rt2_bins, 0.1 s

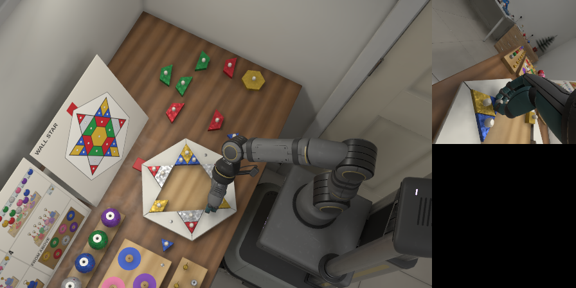R 353 172 38, 8 4 -100, -6 100 4, 7, tips 13 28 104, 20 48 105, 6 48 106. Base. Camera 324 559 1461, 7 -37 -93, -90 -43 11

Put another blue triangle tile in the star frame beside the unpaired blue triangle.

0 128 128 128 128 128 128 214 128 126 128 128 130 128 128 131 128 128 128 128
